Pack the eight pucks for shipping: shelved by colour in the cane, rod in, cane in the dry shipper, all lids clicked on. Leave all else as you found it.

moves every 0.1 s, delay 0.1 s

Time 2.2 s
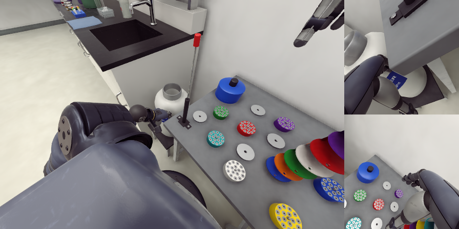C555 R562517309500600500571500570096t515488623i521606624m504606625r487607622l472604602e592490229 L488641333500600500429500430096t515512623i521394624m504394625r487393622l472396602e408606268 E546555

hold
E491499
E470497
E438495
E405492
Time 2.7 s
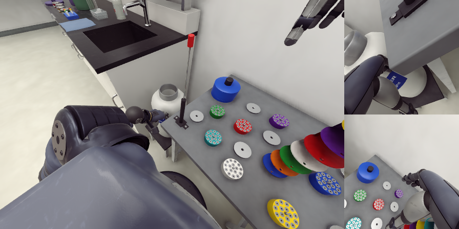C554 R556517313500600500566500575096t515488623i521606624m504606625r487607622l472604602e592490235 L481641331500600500434500425096t515512623i521394624m504394625r487393622l472396602e405606262 E542554

E377490
E359488
E352487
E358487
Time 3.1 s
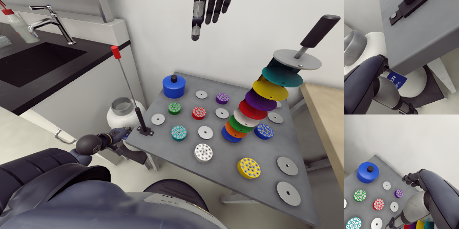C552 R509518328500600500520500598096t515488623i521606624m504606625r487607622l472604602e578491278 L434642307500600500480500402096t515512623i521394624m504394625r487393622l472396602e403607209 E513552

E375489
E404492
E439495
hold
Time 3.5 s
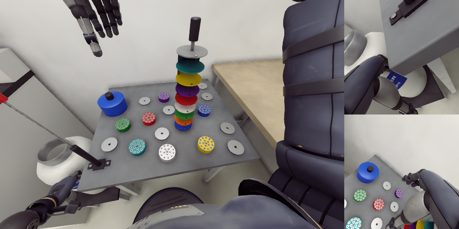C549 R460519318500600500469500595096t515488623i521606624m504606625r487607622l472604602e544491309 L405643262500600500531500405096t515512623i521394624m504394625r487393622l472396602e427608162 E483549

hold
hold
hold
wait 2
L502506497500497500500
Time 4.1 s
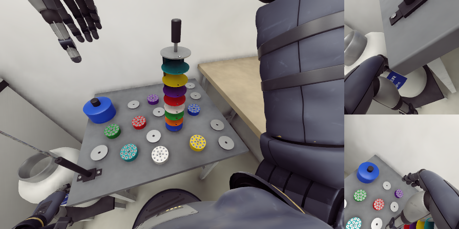C549 R453519314500600500463500593096t515488623i521606624m504606625r487607622l472604602e539492312 L403643255500600500537500407096t515512623i521394624m504394625r487393622l472396602e432608156 E479549

L505514494500493500500
L510525489500488500500
L513534484500483500500
L515540481500481500500e553496495
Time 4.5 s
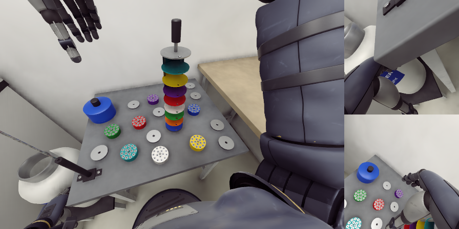C549 R453519314500600500463500593096t515488623i521606624m504606625r487607622l472604602e539492312 L406649253500600500547500412096t515512623i521394624m504394625r487393622l472396602e442609156 E479549

L516542481500480500500e539491494
L515542481500480500500e532491496
L515542481500480500500e531494501
L515541482500480501500e528497504
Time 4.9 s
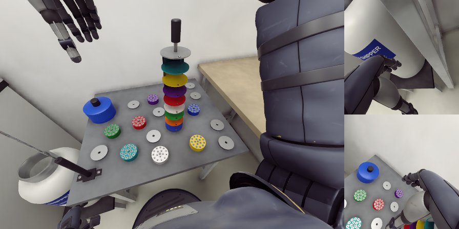C549 R453519314500600500463500593096t515488623i521606624m504606625r487607622l472604602e539492312 L412667245501600500570500429096t515512623i521394624m504394625r487393622l472396602e461607154 E479549

L515538483500481501500e523499506
L511528487500486500500e514500505
L507518492500491500500e505500503
L503509496
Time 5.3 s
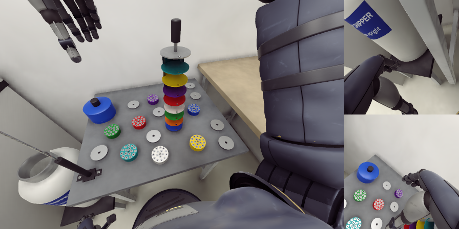C549 R453519314500600500463500593096t515488623i521606624m504606625r487607622l472604602e539492311 L418683238500600500586500450096t515512623i521394624m504394625r487393622l472396602e470606156 E479549

hold
hold
hold
R500499500 L500498500
R500495500e500496500 L500495500e499496500
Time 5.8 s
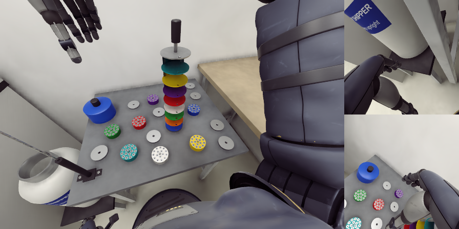C549 R453519314500600500463500593096t515488623i521606624m504606625r487607622l472604602e539492312 L419685237500600500588500453096t515512623i521394624m504394625r487393622l472396602e471606156 E479549

R500489500e500490500 L500490500e499491500
R500484499e500484500 L500485500e500485501
R500481499e500480500 L500480500e500481501
R500477500e500478499 L500476500e500478500
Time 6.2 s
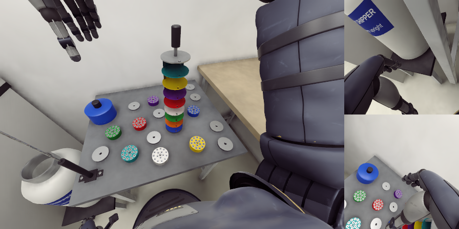C549 R453519314500600500463500593096t515488623i521606624m504606625r487607622l472604602e539491311 L419685237500600500588500453096t515512623i521394624m504394625r487393622l472396602e471606156 E479549

R500474500e500478498 L500474499e500478499
R501476500e500479499 L500476500e500479499
R501479500e500480500 L500479500e499480500
R500480501e500480500 L500480500e500480500
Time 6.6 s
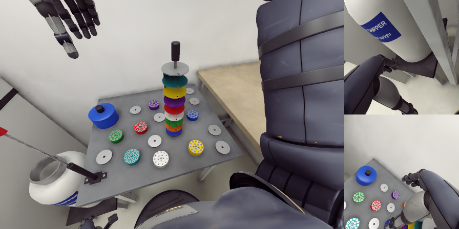C549 R453517314500600500463500593096t515488623i521606624m504606625r487607622l472604602e538491311 L419683237500600500588500453096t515512623i521394624m504394625r487393622l472396602e471605156 E479549

R500481500e500480500 L500481500e500481501
R500481500e500480501 L500482500e500481501
R500480500e500480501 L500480500e500480501
R500478500e500479500 L500478500e500479500
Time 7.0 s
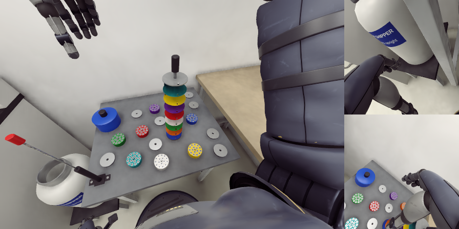C549 R454517314500600500463500593096t515488623i521606624m504606625r487607622l472604602e539491311 L419683237500600500588500453096t515512623i521394624m504394625r487393622l472396602e471606156 E479549

R500480500e500479500 L500479500e500480500
R500480500e500479500 L500480500e500480500
R500480500e500480500 L500481500e500480501
R500479500e500480500 L500480500e500480500
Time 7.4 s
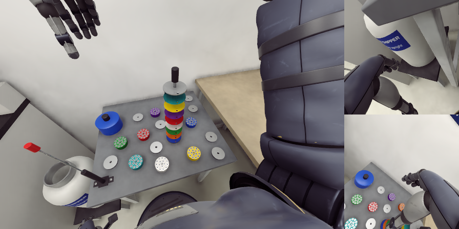C549 R453517314500600500463500593096t515488623i521606624m504606625r487607622l472604602e538491311 L419683237500600500588500453096t515512623i521394624m504394625r487393622l472396602e471606156 E479549

R500480500e500480500 L500480500e500480500
R500480500e500480500 L500480500e500480500
R500481500e500480501 L500481500e500480501
R500480500e500479500 L500479500e500479500
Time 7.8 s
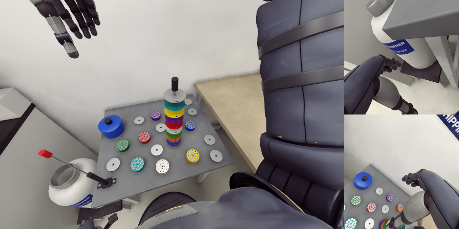C549 R453517314500600500463500593096t515488623i521606624m504606625r487607622l472604602e538491311 L419683237500600500588500453096t515512623i521394624m504394625r487393622l472396602e471606156 E479549

R500479500e500479500 L500479500e500479500
R501479500e500479500 L500480500e500480500
R500481500e500480501 L500481500e500480501
R500485500e501481502 L500484500e500481502
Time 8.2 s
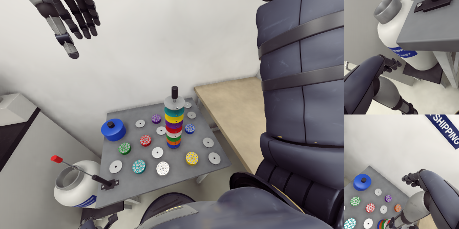C549 R453517314500600500463500593096t515488623i521606624m504606625r487607622l472604602e538491311 L419683237500600500588500453096t515512623i521394624m504394625r487393622l472396602e471606156 E479549

R500490500e501486502 L500489500e500486502
R500495500e501493501 L500495500e500493501
Le499499500
hold
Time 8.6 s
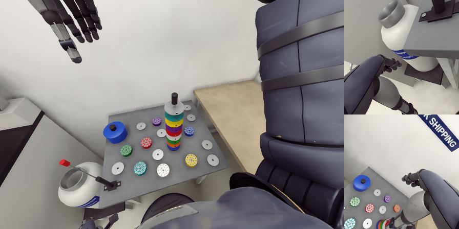C549 R453519314500600500463500593096t515488623i521606624m504606625r487607622l472604602e539492312 L419685237500600500588500453096t515512623i521394624m504394625r487393622l472396602e471606156 E479549

hold
hold
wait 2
Ri501500500r500487501l500497502
Ri502500500m501500500r500460494l502476507
